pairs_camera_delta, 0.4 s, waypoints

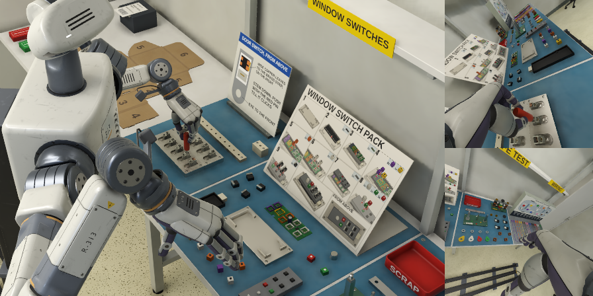R -38 170 1140, 0 78 63, 100 3 -4, 96, tips 15 -12 123, 21 106 124, 4 106 125, -13 107 122, -28 104 102. L -108 -30 2113, 5 79 61, -78 -35 51, 5, tips 16 -32 124, 16 -58 125, 7 -45 63, -11 -43 56, -22 -42 51. Base. Camera 1392, 0 -78 -63

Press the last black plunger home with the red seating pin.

R: position x=+1 y=-1 z=+1 rotation rx=-0.1 ry=+0.0 rz=+0.0 | L: position x=+0 y=-5 z=-4 rotation rx=+0.1 ry=-0.2 rz=+0.2 grip=-5 thumb thumb_x=+2 thumb_y=-26 thumb_z=-10 index index_x=+5 index_y=+25 index_z=-12 middle middle_x=+0 middle_y=+1 middle_z=+1 ring ring_x=+0 ring_y=+0 ring_z=+0 little little_x=+0 little_y=+0 little_z=+0 | base forward=+0 left=+0 turn_left=+0.0
